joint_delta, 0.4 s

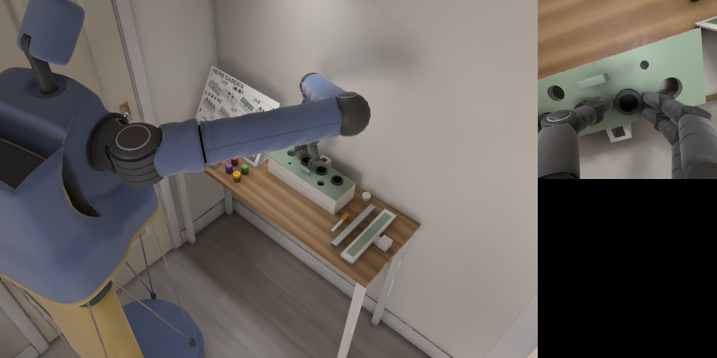R joints 96 51 -119 94 -65 2 79, 775 -418 119, 1 1 -100, 59 81 1, 49, tips 0 -36 176, 15 36 178, -15 36 178. Torso joints 826. Base. Camera -536 -935 1441, 61 32 -72, 47 -88 0

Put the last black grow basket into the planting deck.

R526482522569463498614508t500495500i500504501m500503500 T499 B500500500
